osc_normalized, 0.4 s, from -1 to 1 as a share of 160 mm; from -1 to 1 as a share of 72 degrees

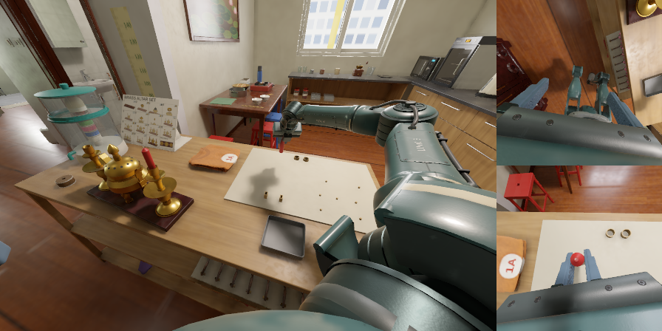R 556 -597 158, 45 -36 -82, -62 -78 0, 19. L 314 160 355, 0 0 -100, 0 -100 0, 110. Base. Head -37 36. Camera 99 -53 519, 65 -49 -59, -60 -80 0

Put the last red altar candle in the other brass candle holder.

[0.170, 0.584, 0.126, -0.004, -0.003, 0.048, 0.74, 0.000, 0.000, 0.000, 0.000, 0.000, 0.000, -1.00, 0.000, 0.000, 0.000, 0.000, 0.000]
